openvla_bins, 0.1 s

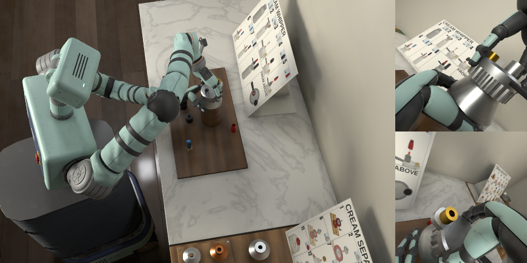R 45 -140 1520, 3 48 88, 69 62 -37, 60, tips 15 2 105, 18 75 105, 3 75 105. L 47 -111 1583, 85 50 -20, -53 75 -40, 78, tips 12 8 104, 18 -85 106, 4 -80 107. Base. Camera 1469, -3 -48 -88

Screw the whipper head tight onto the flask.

128 128 128 128 128 128 150 128 121 128 128 134 128 128 131 128 128 128 128 128 128 128 198 128 128 128 128 128 128 128 128 128 128 128 128
